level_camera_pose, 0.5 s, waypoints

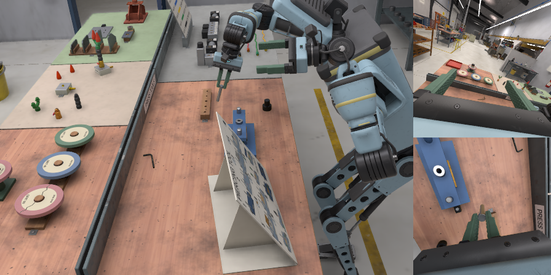R 7 809 1642, -28 95 -10, -96 -28 6, 17. L 120 501 1173, -99 7 16, 14 -16 98, 110. Base. Camera 1013, -4 54 84, 100 7 0
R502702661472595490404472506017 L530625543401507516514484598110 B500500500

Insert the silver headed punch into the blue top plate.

R516696628500600500400500504008
